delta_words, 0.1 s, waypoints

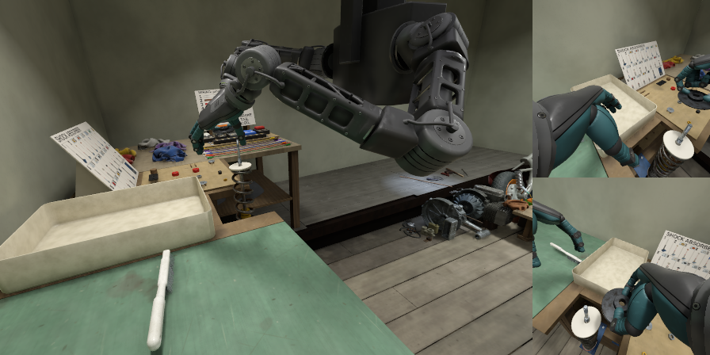R -146 131 820, 19 95 -26, -90 6 -44, 15, tips 18 26 107, 17 66 108, 6 45 63, -10 43 56. L -122 129 628, -3 87 50, 100 1 4, 91, tips 15 6 124, 21 -99 125, 4 -100 125, -13 -99 121. Base. Camera 1182, -2 35 94, 100 7 0

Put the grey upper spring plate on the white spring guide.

R right 34 up 3 near 34 tipnear 2 cw 3 tipleft 2 close 15t499515493i503484491r500500500 L right 1 tipaway 0t500500500i500500500m500500500r500500500 B500500500
